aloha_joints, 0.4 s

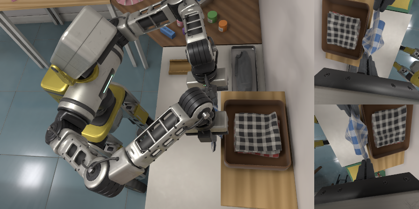R joints 117 21 -89 71 104 -101 -52, 513 -97 441, 17 3 -99, 95 25 17, 2. L joints 114 17 -83 78 103 -97 -12, 483 24 430, 20 -11 -97, -96 -24 -17, 3. Torso joints 445. Base. Camera 592 -376 1222, -30 38 -88, 92 34 -17
[1.993, 0.293, -1.453, 1.367, 1.795, -1.687, -0.212, 0.03, 2.049, 0.370, -1.552, 1.245, 1.823, -1.763, -0.913, 0.02, 0.445, 0.000, 0.000, 0.000]

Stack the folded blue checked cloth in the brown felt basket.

[1.984, 0.277, -1.468, 1.301, 1.746, -1.674, -0.269, 0.00, 2.027, 0.324, -1.555, 1.153, 1.783, -1.731, -0.963, 0.03, 0.445, 0.000, 0.000, 0.000]
